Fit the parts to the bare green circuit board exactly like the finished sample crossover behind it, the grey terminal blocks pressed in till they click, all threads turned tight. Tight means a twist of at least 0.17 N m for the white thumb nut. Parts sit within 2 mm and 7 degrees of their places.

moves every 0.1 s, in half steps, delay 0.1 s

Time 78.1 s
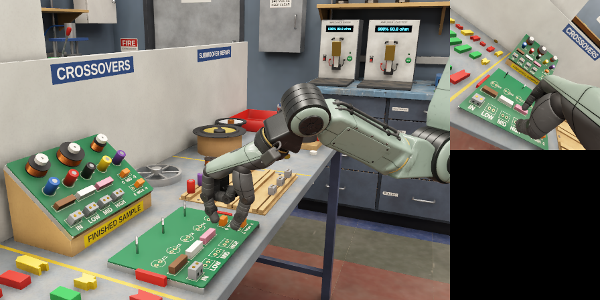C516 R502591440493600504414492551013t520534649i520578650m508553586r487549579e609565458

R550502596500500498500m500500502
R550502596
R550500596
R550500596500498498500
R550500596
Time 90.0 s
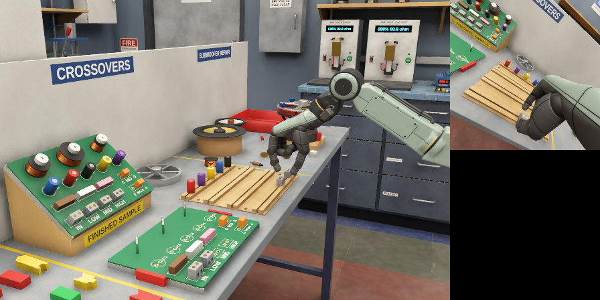C516 R541591517495600502413494549012t519534648i520578650m508552589r487548579e643570469

hold
hold
hold
hold
R496502508
R492504516
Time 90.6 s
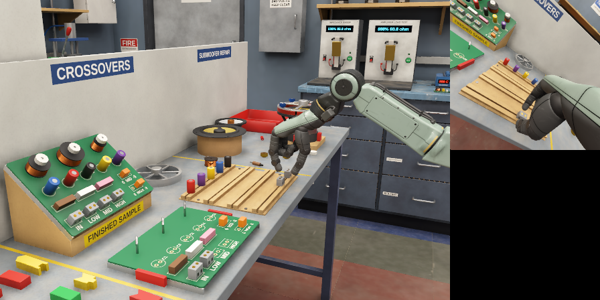C516 R542592518495600503413494549012t519534648i520578650m508552589r487548579e643570468

R488510526500498500500
R486518530
R488526522
R494532512
R498528504
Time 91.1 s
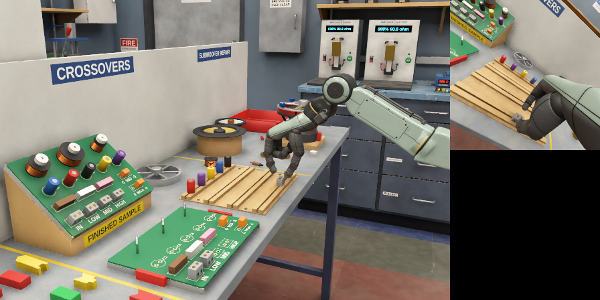C516 R539596524495600503413495549012t519534648i520578650m508552589r487548579e639571470

R500520500
R500510500
hold
hold
hold
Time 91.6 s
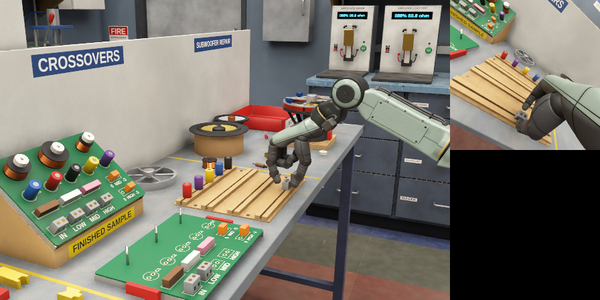C516 R538600524495600503413494549012t519534648i520578650m508552589r487548579e640571470

Rt500502500i500498500
Rt500503500i500496500
hold
Rt500503500i500496500
Ri500496500
Rt500503500i500496500
Ri500496500
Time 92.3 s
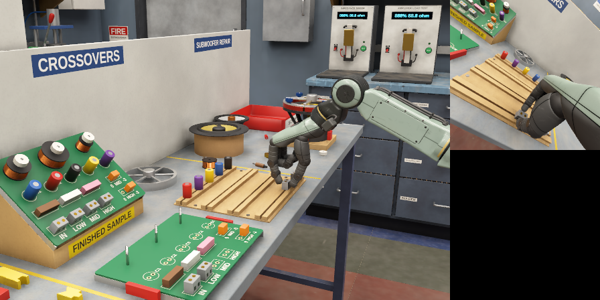C516 R538600524495600503413494549006t519538648i521573650m508552589r487548579e640571470

Rt500498500i500496500
Rt500502500i500497499
Rt501511497i502490496m500500497r500500498
Rt502519494i503485494m500499496r500500496
Rt502520493i503483493
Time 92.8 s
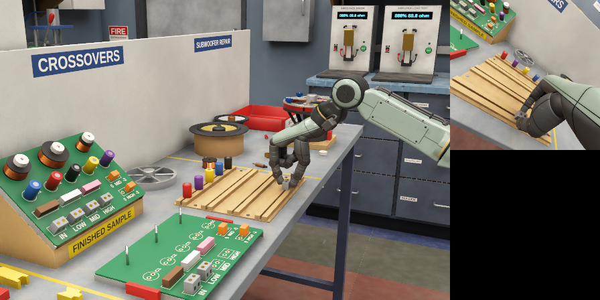C516 R538600524495600503413494549005t519537648i521570650m508552589r487548579e640571470

R500494500t502519494m500500496r500500496
R500482500m500500496r500500497
R498466494m500500496r500500497
R494454484i503483494m500500496r500501497
R484458464
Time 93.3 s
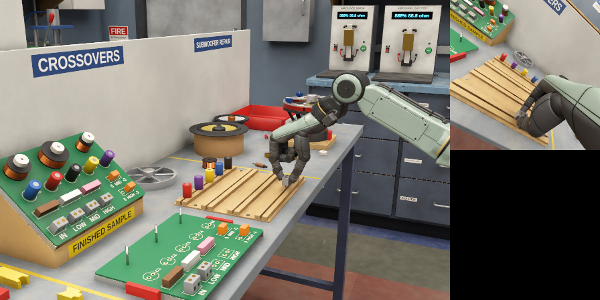C516 R538596524495600503413494549002t519540648i522569649m508552582r487548573e639571470

R470478436m500500496r500501497
R460494416
R458500408t503518494m500501497r500501497
R458500406
R456500406498500500500
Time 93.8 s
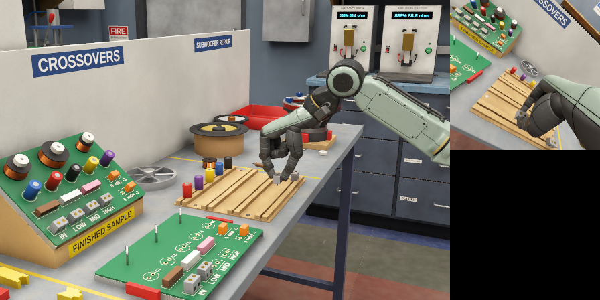C516 R530591506495600503413494549002t519540648i522569650m508552577r487550569e637571471

R456500404m500501499r500501499
R456500404
R458500406
R456500406
R456500404
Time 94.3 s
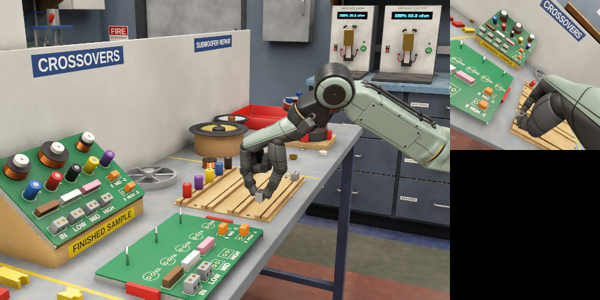C516 R518591480496600503413494549002t519540648i522569650m508554576r487551567e628570470

R458500404
R456498406
R456498406
R458498406
R458500406
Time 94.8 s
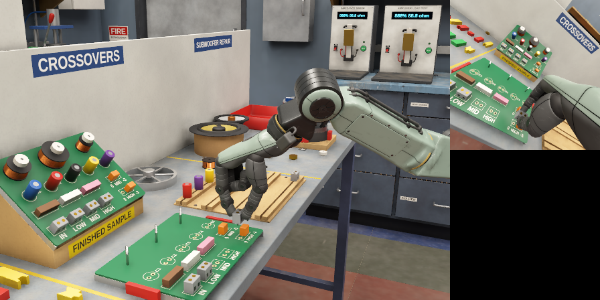C516 R506591453496600503413495549002t519540648i522569650m508554576r487551567e614567463

R462508416
R470520434
R480528458
R492528482
R500520498
